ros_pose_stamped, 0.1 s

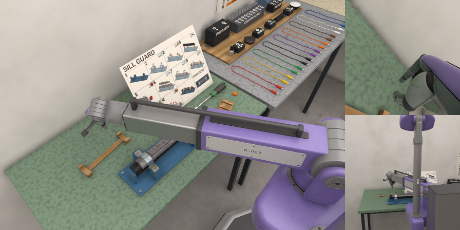R 784 245 85, -1 -25 -97, 100 -7 1, 7, tips 15 29 122, 16 66 123, 6 36 87, -9 31 78, -18 32 70. Base. Camera 97 571 929, 45 -48 -75, -75 -66 -2
pose: {position: {x: 0.7837, y: 0.2451, z: 0.0849}, orientation: {x: 0.724, y: 0.678, z: -0.090, w: 0.089}}
gripper: {position: 0.0073}
thumb: {thumb_x: 0.0152, thumb_y: 0.0287, thumb_z: 0.1217}
index: {index_x: 0.0158, index_y: 0.0656, index_z: 0.1227}
middle: {middle_x: 0.0062, middle_y: 0.0364, middle_z: 0.0867}
ring: {ring_x: -0.0087, ring_y: 0.0312, ring_z: 0.0784}
little: {little_x: -0.0184, little_y: 0.0324, little_z: 0.0702}
base: {forward: 0.0000, left: 0.0000, turn_left: 0.000}

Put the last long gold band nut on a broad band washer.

pose: {position: {x: 0.8202, y: 0.1996, z: 0.0684}, orientation: {x: 0.768, y: 0.623, z: -0.108, w: 0.106}}
gripper: {position: 0.0074}
thumb: {thumb_x: 0.0154, thumb_y: 0.0286, thumb_z: 0.1217}
index: {index_x: 0.0159, index_y: 0.0657, index_z: 0.1225}
middle: {middle_x: 0.0062, middle_y: 0.0363, middle_z: 0.0867}
ring: {ring_x: -0.0088, ring_y: 0.0314, ring_z: 0.0773}
little: {little_x: -0.0181, little_y: 0.0327, little_z: 0.0707}
base: {forward: 0.0000, left: 0.0001, turn_left: 0.000}
